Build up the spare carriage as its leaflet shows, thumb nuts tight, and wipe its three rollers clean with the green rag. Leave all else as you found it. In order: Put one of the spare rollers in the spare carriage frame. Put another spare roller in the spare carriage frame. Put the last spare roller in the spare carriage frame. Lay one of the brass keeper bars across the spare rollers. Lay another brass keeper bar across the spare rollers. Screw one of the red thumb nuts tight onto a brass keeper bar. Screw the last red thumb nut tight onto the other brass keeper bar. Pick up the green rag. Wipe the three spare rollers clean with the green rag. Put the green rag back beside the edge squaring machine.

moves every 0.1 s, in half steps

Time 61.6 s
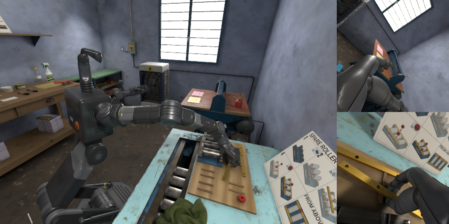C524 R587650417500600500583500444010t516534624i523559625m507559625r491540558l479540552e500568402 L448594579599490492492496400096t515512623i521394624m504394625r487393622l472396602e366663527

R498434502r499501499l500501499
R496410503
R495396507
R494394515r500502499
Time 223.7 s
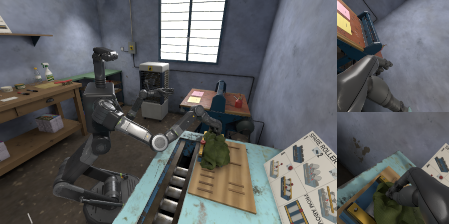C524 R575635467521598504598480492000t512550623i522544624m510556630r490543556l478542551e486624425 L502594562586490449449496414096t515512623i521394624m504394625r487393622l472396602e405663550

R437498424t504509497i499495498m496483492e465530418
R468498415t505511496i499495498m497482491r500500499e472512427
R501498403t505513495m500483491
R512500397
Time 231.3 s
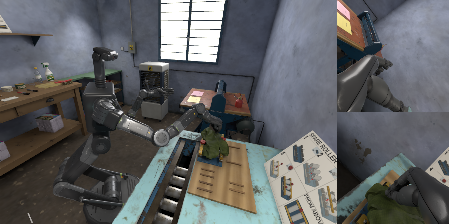C524 R581635473520598503598480492000t516549623i524549625m507548625r490543557l478541552e488621432 L502594562586490449449496414096t515512623i521394624m504394625r487393622l472396602e405663550

R435498422t498494500i501503501r500498507l501498506e469538407
R430498427t499502499i499496498m499496499e464534414
R449498420t501510497i498493497m499492497r500500501l500500501e467522422
R486496409t502518493i496490495m499489495r500501497l500501498e475504433
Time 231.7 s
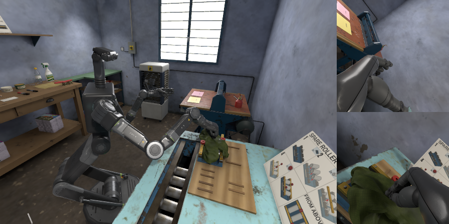C524 R569635457521598504598479492000t514549623i524546624m504546625r490541562l479540557e481628414 L501594562586490449449496414096t515512623i521394624m504394625r487393622l472396602e405663550

R510500398e482492438
R509498402m499490494r500500497l501501498
R486498409t501519492m497490494r499501497l501501498
R449496422l500501498
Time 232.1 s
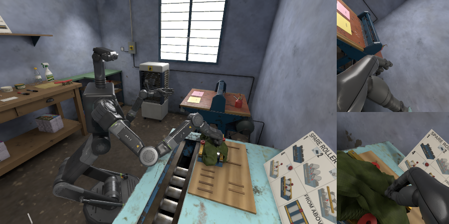C524 R569635437520598504598480492000t516550623i525547625m507547626r490542558l479541553e476627401 L502594562586490449449496414096t515512623i521394624m504394625r487393622l472396602e406663550

R424496428r500501498l500500498
R437498454r500501498l500500498
R469498482
Rt501515493l500501499
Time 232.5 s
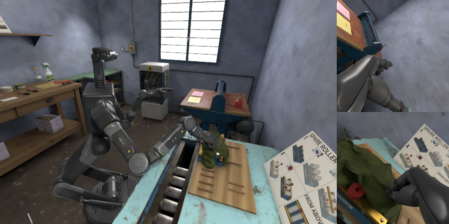C524 R559635428521598504598480492000t516550623i525547625m506547625r490543556l478541551e466628389 L501593562586490449449496414096t515512623i521394624m504394625r487393622l472396602e405663550

Rt500509496i496493497m499493496
Rt500505498i497495498m500495497
hold
hold
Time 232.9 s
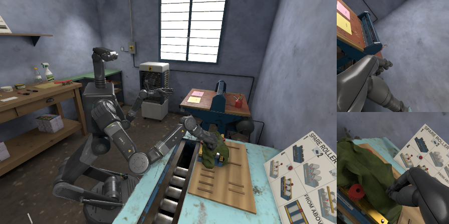C524 R559635429520598504598480492000t516549623i525548625m506547625r490543556l478542551e467628389 L502594562586490449449496414096t515512623i521394624m504394625r487393622l472396602e405663550

R495474497
R493448491
R490418483
R487402480
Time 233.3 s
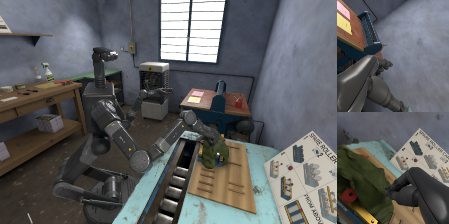C524 R558623426520598504598480492000t516549623i525548625m507547625r490543556l478542551e469624388 L502594562586490449449496414096t515512623i521394624m504394625r487393622l472396602e405663550

R487390478t500507497i497493497m499494497
R487390476t500509496i496492497m499493496
R484388472t500512496i496491497m498492496
R481392466t498494501i499502500m499503500r500499502l501499502
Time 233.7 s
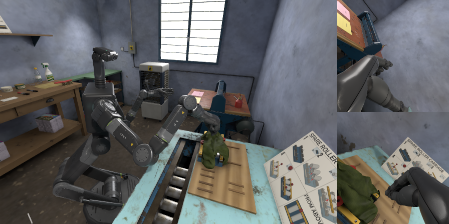C524 R555601420520598504598480492000t516550624i525548625m505547625r490543556l478542551e474614388 L502594562586490449449496414096t515512623i521394624m504394625r487393622l472396602e405663550

R475400453498498500500t499494501i499502500r500498505l501498504
R468410440494496499500r500498507l501498506
R460428427486490498500t500501499i498497499m501499499r500499503l500499503
R454442415480486499500t499497500i499499500m500501500r500500499l500500499
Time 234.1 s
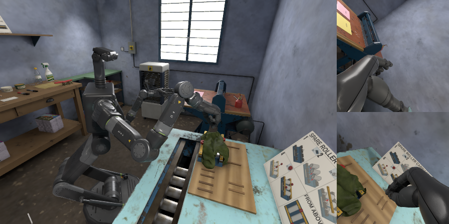C524 R548584406521598498598479498000t516550622i524551625m506548625r490541562l478540556e474603384 L502594562586490449449496414096t515512623i521394624m504394625r487393622l472396602e405663550

R451462408478486499500t499496500i500499500r500500499l500500499
R449472406478486499500t498496500m499502501r500500501l501500500
R449476404478486499500
R449476404478486499500t498497500r500500501
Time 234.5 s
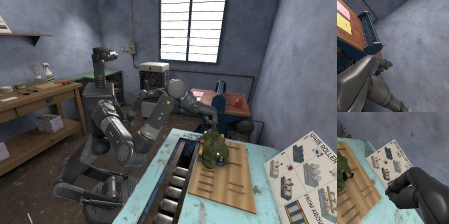C524 R538578386523596485597479512000t515548622i525550625m505548624r490541562l479540556e463598372 L501594562586490449449496414096t515512623i521394624m504394625r487393622l472396602e405663550

R449476404478486499500i500501500r500500499
R449476406478486499500t498497500i501501500m499503501l500500499
R451478408480486499500i501501501m499503502
R456480415480488501500
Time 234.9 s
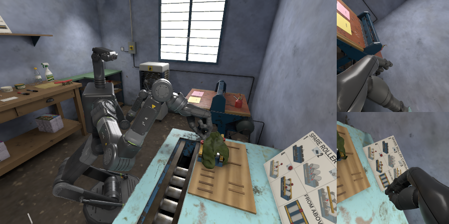C524 R529574368525593474595480523000t515548621i526550625m504548624r490541561l479540555e453597365 L501593562586490449449496414096t515512623i521394624m504394625r487393622l472396602e405663550

R465484432484490500500t498496500
R475488453488494502500
R487494478494496501500m499504502
hold
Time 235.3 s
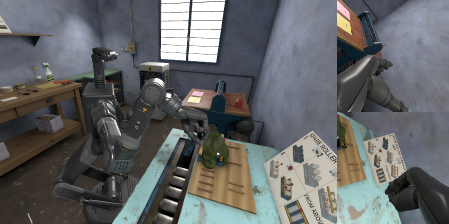C524 R523572356527591468594483530000t515546620i526551626m504549625r490541561l479540555e452598364 L501593562586490449449496414096t515512623i521394624m504394625r487393622l472396602e405663550

Rt498498501
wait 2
Rm501500500
R501498504t499499501
hold
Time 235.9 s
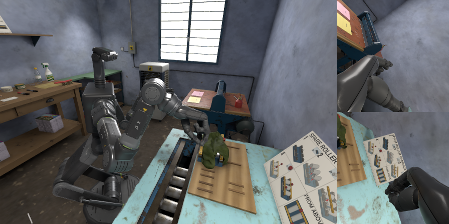C524 R523572356527591468594483530000t514546621i526551626m504551626r490541561l479540555e452598364 L501594562586490449449496414096t515512623i521394624m504394625r487393622l472396602e405663550

Ri499499500m500499500
hold
Rt498500500m500499499
hold
R506502513500502500500t498497501i501503501m500501500
R514510532502504502500t498483503i502512502m500513502r500500502l500500502
